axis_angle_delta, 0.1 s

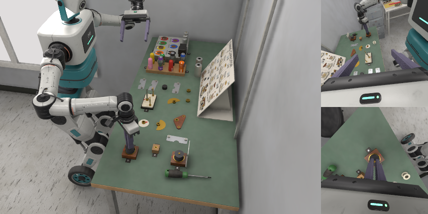R 428 -489 65, 0 0 -100, -62 78 0, 8. L 373 61 305, -1 -81 -59, -99 9 -11, 128. Base. Camera 631 -1267 1014, -6 74 -67, 100 9 1

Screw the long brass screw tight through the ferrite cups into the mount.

right position: 0.0 0.0 0.0; rotation: 0.00 0.00 -1.00 11.3; gripper: 0.0
base: 0.0 0.0 0.0
